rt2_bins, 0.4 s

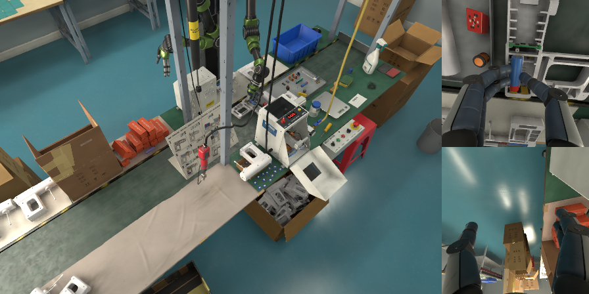R -4 -461 994, -4 -30 -95, 99 -14 0, 126, tips 0 -75 146, 12 74 147, -12 74 147. L 458 -61 785, -1 2 -100, 4 -100 -2, 12, tips 0 15 145, 12 -14 146, -12 -14 146. Base. Camera 1433 -1156 2251, -45 37 -81, 64 77 0

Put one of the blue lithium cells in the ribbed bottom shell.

0 128 128 128 128 128 128 0 128 128 128 128 128 128 128 128 128 128 128 128 128 128 128 218 128 136 130 128 120 130 128 120 130 128 128 128
